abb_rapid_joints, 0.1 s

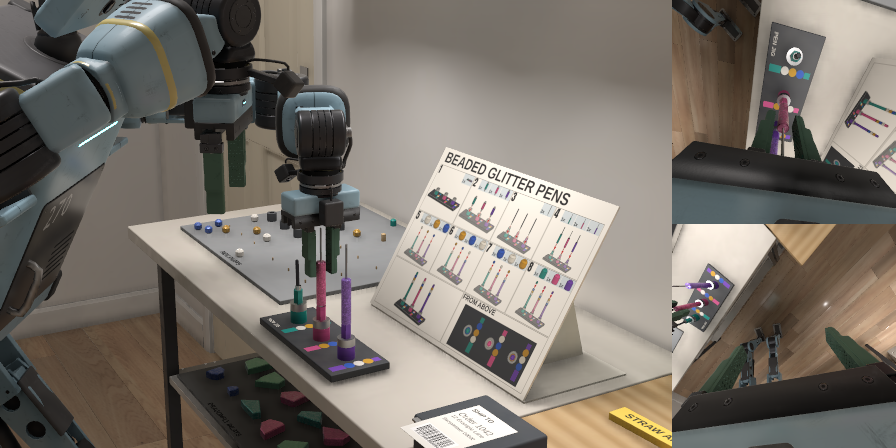R joints 142 57 -86 110 -67 109 -123, 424 -288 1133, 0 0 -100, 0 -100 0, 110. L joints 116 13 -89 88 89 -91 -160, 500 5 934, 0 -1 -100, 82 57 0, 25. Torso joints 408. Base. Camera 688 -1443 1454, -11 95 -30, 99 11 0
T_ROB_R: MoveAbsJ [142.3,57.3,-85.8,110.4,-66.9,108.6,-122.6], vmax, fine, tool0;
T_ROB_R: g_MoveTo 110.0;
T_ROB_L: MoveAbsJ [115.6,12.8,-88.6,88.4,89.3,-90.8,-159.6], vmax, fine, tool0;
T_ROB_L: g_MoveTo 25.2;
Set_torso [408.1];
Set_base [0.0,0.0,0.0];

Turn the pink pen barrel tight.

T_ROB_L: MoveAbsJ [115.5,12.8,-88.3,88.5,88.9,-91.0,-134.5], vmax, fine, tool0;
